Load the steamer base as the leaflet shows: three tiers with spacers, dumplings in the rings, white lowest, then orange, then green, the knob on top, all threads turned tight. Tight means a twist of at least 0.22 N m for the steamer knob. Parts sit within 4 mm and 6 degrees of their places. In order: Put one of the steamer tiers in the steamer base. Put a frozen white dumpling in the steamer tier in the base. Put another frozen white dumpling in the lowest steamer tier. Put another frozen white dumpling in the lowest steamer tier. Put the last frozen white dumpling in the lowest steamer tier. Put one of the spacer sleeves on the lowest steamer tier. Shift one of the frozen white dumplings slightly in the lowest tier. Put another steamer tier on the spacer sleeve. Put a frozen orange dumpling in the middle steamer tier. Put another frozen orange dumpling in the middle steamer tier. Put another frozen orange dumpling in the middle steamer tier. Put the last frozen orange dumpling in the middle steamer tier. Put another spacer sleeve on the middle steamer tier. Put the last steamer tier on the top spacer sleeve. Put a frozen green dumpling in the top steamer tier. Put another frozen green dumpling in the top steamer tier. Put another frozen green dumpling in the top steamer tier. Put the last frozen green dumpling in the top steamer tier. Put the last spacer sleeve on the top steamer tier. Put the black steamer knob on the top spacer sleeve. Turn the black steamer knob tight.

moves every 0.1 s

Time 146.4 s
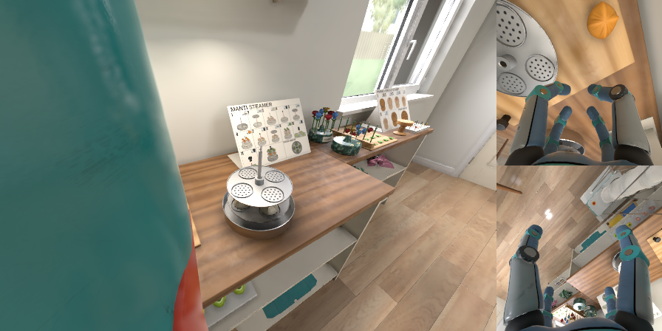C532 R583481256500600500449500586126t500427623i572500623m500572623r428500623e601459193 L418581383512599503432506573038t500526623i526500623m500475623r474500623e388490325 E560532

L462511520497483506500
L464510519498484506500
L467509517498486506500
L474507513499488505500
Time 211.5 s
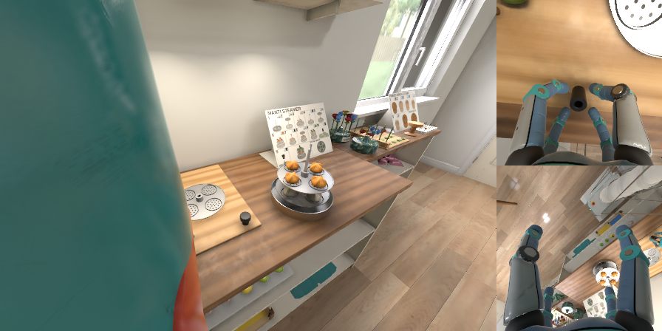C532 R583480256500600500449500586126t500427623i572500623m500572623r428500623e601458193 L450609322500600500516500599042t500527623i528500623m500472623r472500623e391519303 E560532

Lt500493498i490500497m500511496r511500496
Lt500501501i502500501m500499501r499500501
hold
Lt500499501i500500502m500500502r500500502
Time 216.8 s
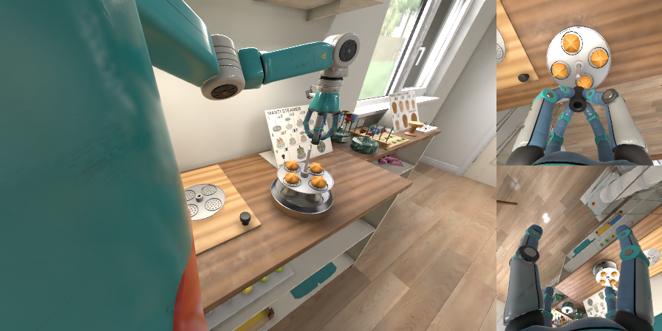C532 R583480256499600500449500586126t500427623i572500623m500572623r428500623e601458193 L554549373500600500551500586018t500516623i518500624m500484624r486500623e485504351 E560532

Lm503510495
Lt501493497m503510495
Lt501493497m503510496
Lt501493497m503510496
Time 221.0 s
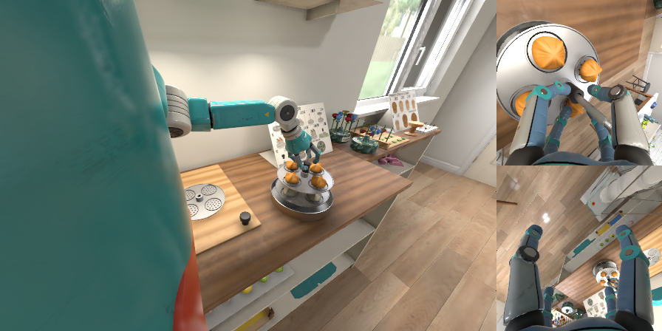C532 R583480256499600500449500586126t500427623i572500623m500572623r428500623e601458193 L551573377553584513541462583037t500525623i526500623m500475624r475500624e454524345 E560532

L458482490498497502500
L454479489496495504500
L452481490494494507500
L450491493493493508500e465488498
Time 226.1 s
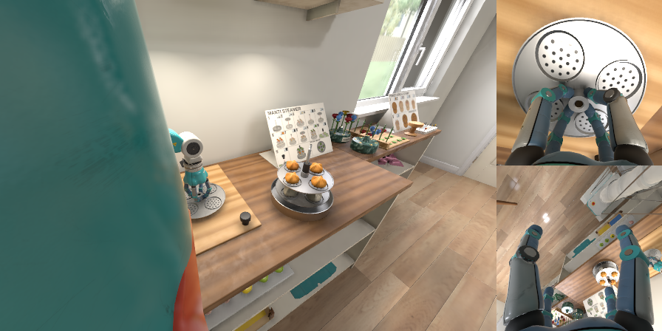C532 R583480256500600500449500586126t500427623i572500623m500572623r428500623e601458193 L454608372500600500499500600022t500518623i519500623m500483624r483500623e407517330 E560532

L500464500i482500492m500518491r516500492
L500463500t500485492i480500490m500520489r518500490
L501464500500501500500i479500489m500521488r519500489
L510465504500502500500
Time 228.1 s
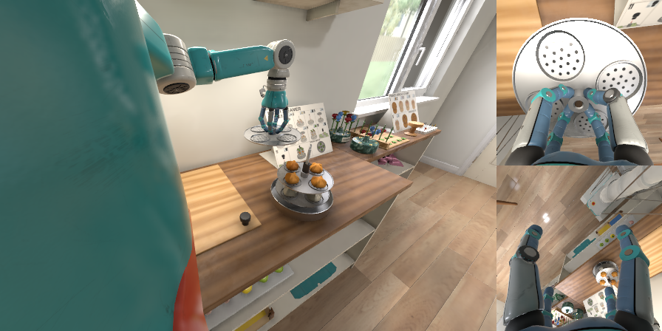C532 R583480256500600500449500586126t500427623i572500623m500572623r428500623e601458193 L524550390500600499539501592021t500518623i519500623m500483623r484500623e460503358 E560532

L547495481501507500500
L545498478500507500500m501521489
L542499479500506500500m501521489r519501490
L535499482501505499500m501521489r519501490
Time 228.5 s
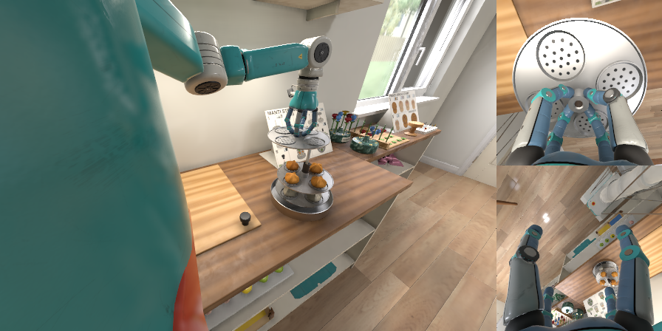C532 R583480256500600500449500586126t500427623i572500623m500572623r428500623e601458193 L545549381499600500548501588021t500518623i519500623m500483623r484500623e478502355 E560532

L525499486501504499500m501521489r519501490
L515499491m501521489r519501490
L507498496500501500500m501521489r519501490
Lm501521489r519501490
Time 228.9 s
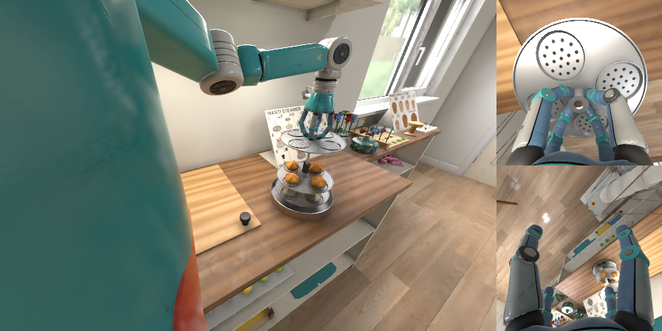C532 R583480256500600500449500586126t500427623i572500623m500572623r428500623e601458193 L553550378500600500551500586021t500518623i519500623m500483623r484500623e485502352 E560532

L500497499m501521489r519501490
Li479501489m502521488r519501490
Li479501489m502521488r519501490
Li479501489m502521488r519501490
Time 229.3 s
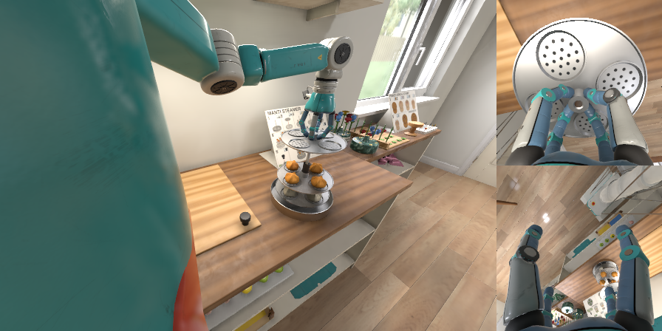C532 R583480256499600500449500586126t500427623i572500623m500572623r428500623e601458193 L553550377500600500552500586021t500518623i519500623m500483623r484500623e485502352 E560532

Li479501489m502521488r519501490
Lm502521489r519501490
Lm502521489r519501490
Li479501489m502521488r519501490
L498497499i479501489m502521488r519501490
Li479501489m502521488r519501490
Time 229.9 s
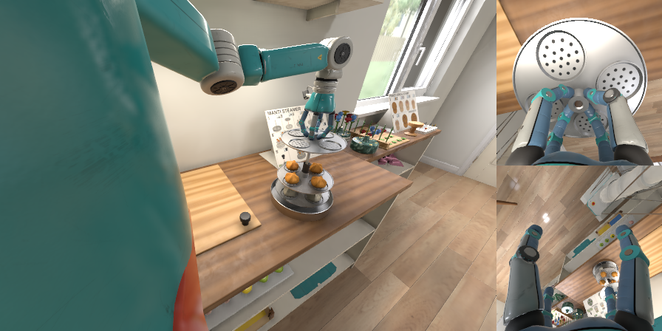C532 R583480256499600500449500586126t500427623i572500623m500572623r428500623e601458193 L553550377500600500552500586021t500518623i519500623m500483623r484500623e485502352 E560532

Li479501489m502521488r519501490
L499497499i479501489m502521488r519501490
Li479501489m502521488r519501490
L499498499i479501489m502521488r519501490
L499503499500500501500i479501489m502521488r519501490
L500507499500500502500i479501489m502521488r519501490
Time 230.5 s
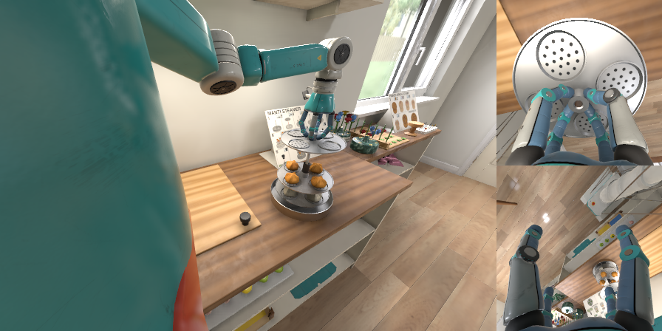C532 R583480256500600500449500586126t500427623i572500623m500572623r428500623e601458193 L553551377499600500551500586021t500518623i519500623m500483623r484500623e485502352 E560532

L500507499500500502500i479501489m502521488r519501490
L500506499i479501489m502521488r519501490
L499504500i479501489m502521488r519501490
L498503500i479501489m502521488r519501490
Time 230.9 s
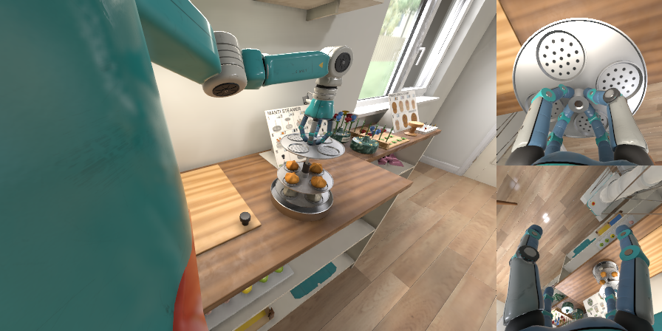C532 R583480256499600500449500586126t500427623i572500623m500572623r428500623e601458193 L553554377497600500551502586021t500518623i519500623m500483623r484500623e487503351 E560532

L499501499i479501489m502521488r519501490
L499500499i479501489m502521488r519501490
Li479501489m502521488r519501490
Li479501489m502521488r519501490
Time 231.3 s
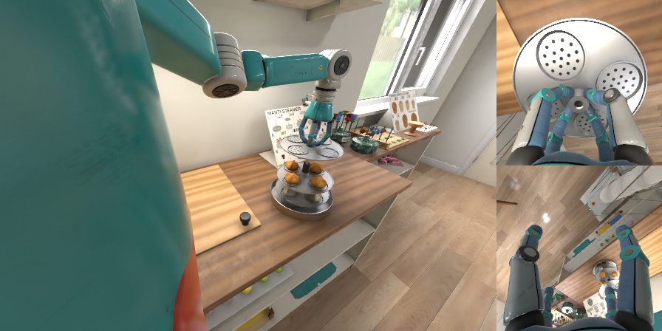C532 R583480256499600500449500586126t500427623i572500623m500572623r428500623e601458193 L553556377497600500551501586021t500518623i519500623m500483623r484500623e486503351 E560532

L499497499i479501489m502521488r519501490
Li479501489m502521488r518501490
Li479501489m502521488r518501490
Li479501489m503521488r519501490
L499499499t501486493i481501490m503520490r517501491
L499509499501502500500t500487494i483501492m502517491r515501493
L499521499501503500500t500489495i484501493m502516493r513501494
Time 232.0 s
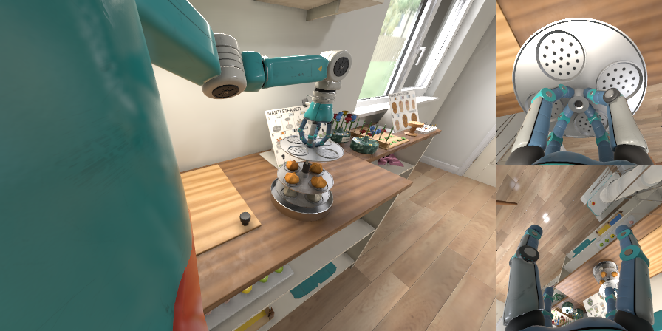C532 R583480256500600500449500586126t500427623i572500623m500572623r428500623e601458193 L553558377497600501552501585021t500518623i519500623m500483623r484500623e487504351 E560532

L499527499500503500500i485501493m502515493r512501494
L499528500500503500500t500490496i486501494m502514494r511501495
L499522500i487501494m502513494r510501495
L499515499500501500500i487501494m502513494r510501495
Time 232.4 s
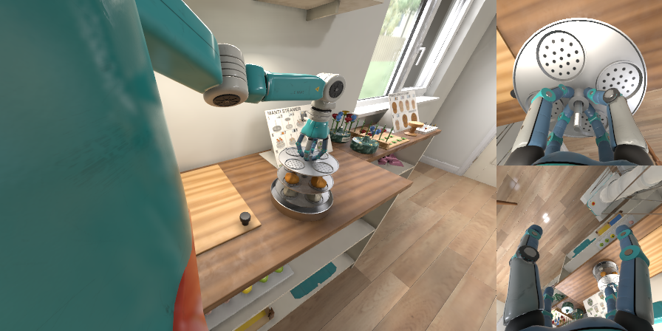C532 R583480256499600500449500586126t500427623i572500623m500572623r428500623e601458193 L553570377497600501556501583022t500518624i519500623m500483624r483500623e488508348 E560532

L499506499i488501495m502513495r510501496
L499500499t500491496i488501495m502512495r509501496
Li488501495m502512495r509501496
Li488501495m502512494r509501496
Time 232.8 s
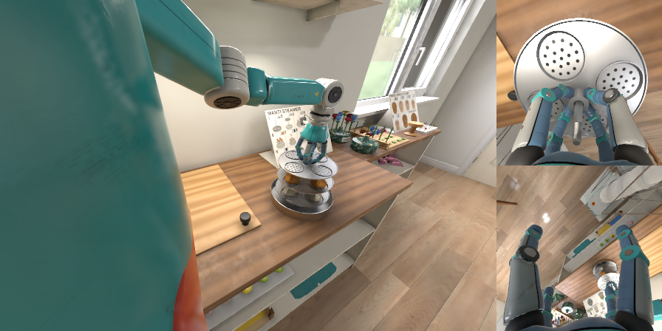C532 R583480256500600500449500586126t500427623i572500623m500572623r428500623e601458193 L553572377497600501556501583022t500518624i519500623m500483624r483500623e489509347 E560532

L500499499t500493497i491501496m502509496r507501497
Lt500498499i497500499m501503499r502500499
Lt500501500i501500500m500499500r499500500
Lt500502500i502500500m500498500r498500500
Lt500503500i503500500m500497500r497500500
Lt500504500i504500500m500496500r495500500
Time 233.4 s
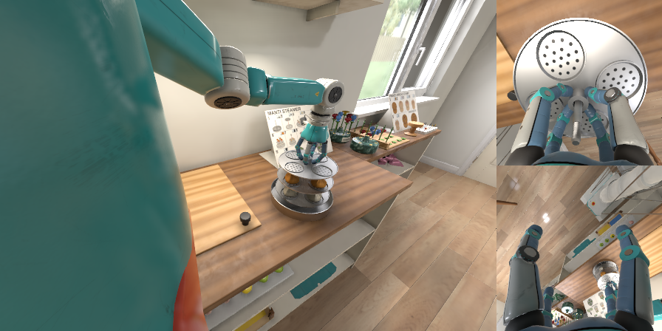C532 R583480256500600500449500586126t500427623i572500623m500572623r428500623e601458193 L553572377497600501556501583026t500520624i522500624m500480624r481500623e489509347 E560532

Lt500506499i507500499m500492499r493500500
Li504500499m500494499
Li501500500
Lt500501500m500499500
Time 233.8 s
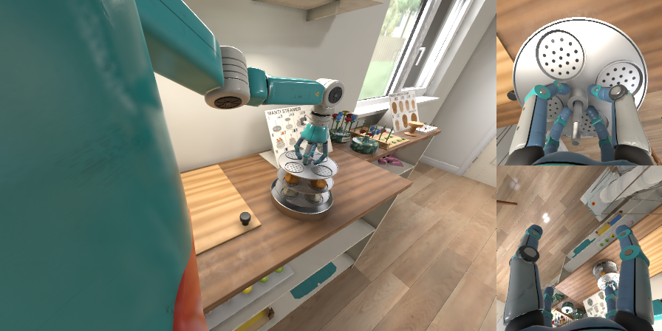C532 R583480256499600500449500586126t500427623i572500623m500572623r428500623e601458193 L553572377497600501556501583038t500526623i527500623m500474623r475500623e489509347 E560532

L498497500i499500500
L497487499e495501502
L493477498
L478478496
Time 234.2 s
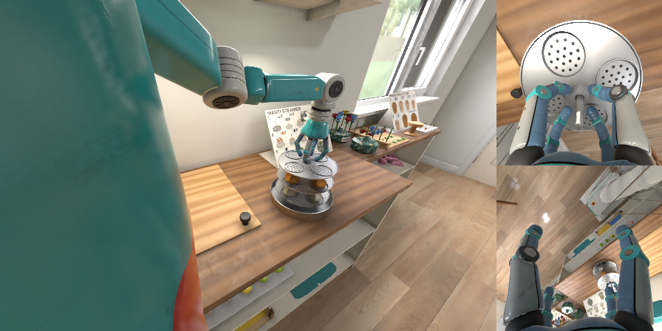C532 R583480256499600500449500586126t500427623i572500623m500572623r428500623e601458193 L552567377497600501556501583039t500526623i526500623m500474623r474500623e486508349 E560532

L462482493500498500500
L453481491500493500500
L451478492500488500500
L449484494500485499500
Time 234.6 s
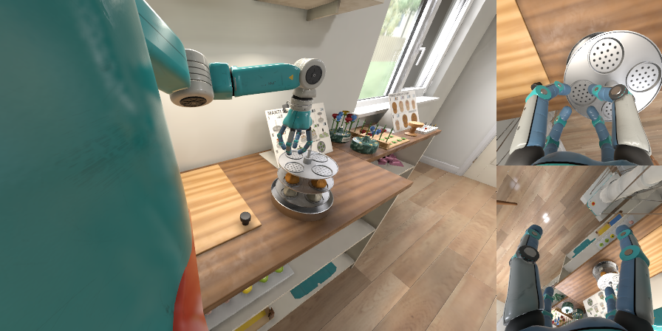C532 R583480256499600500449500586126t500427623i572500623m500572623r428500623e601458193 L534559374497600501548500588039t500526623i526500623m500474623r474500623e466509354 E560532

L447494497499484499500e446502501
L446504501499484500500
L446510503500484500500
L447512503500485500500
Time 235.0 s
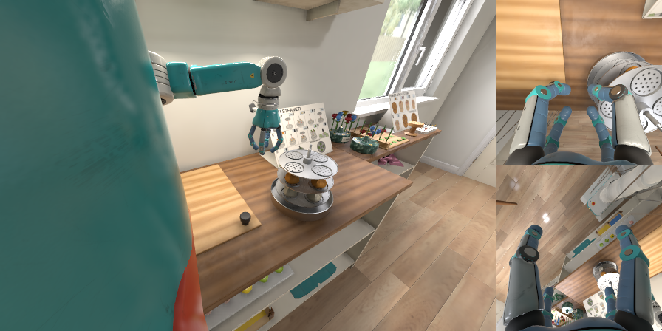C532 R583480256499600500449500586126t500427623i572500623m500572623r428500623e601458193 L511560374498600501525500597039t500526623i526500623m500474623r474500623e442509353 E560532

L448512500500485500500
L447513498500484500500
L447513496500485499500e453495482
L448513492500485499500
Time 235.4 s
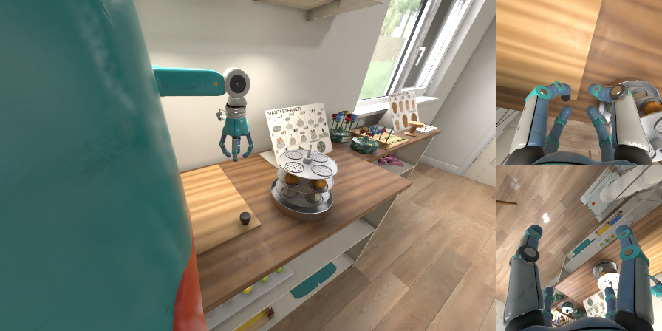C532 R583480256499600500449500586126t500427623i572500623m500572623r428500623e601458193 L488566373499600501503499600039t500526623i526500623m500474623r474500623e421506348 E560532

L448514489500485500500
L448514487500485500500
L449514485500484500500
L451515482500484500500
